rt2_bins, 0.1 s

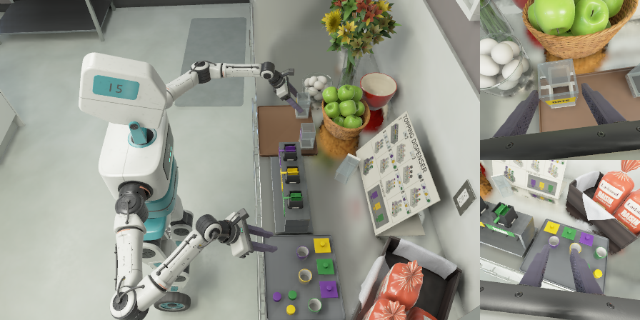R 499 -334 1143, 70 14 -70, 20 -98 0, 41. L 695 459 993, 61 -1 -79, -1 -100 0, 85. Base. Camera 435 -870 2283, -2 61 -79, 100 -2 -4

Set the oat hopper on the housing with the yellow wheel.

0 128 128 128 128 128 128 173 133 128 126 128 128 128 87 128 128 128
